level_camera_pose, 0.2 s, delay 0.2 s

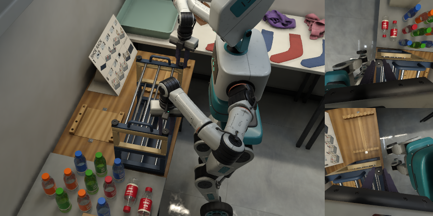R 143 1113 1282, 1 100 0, 87 -1 -50, 29. L 61 1113 859, 0 100 0, -100 0 -2, 29. Base. Camera 2174, 3 75 66, 100 -4 0
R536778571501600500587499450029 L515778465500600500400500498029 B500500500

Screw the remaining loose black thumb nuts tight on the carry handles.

R536778571500600500524500403000 L515778465500600500428500570000
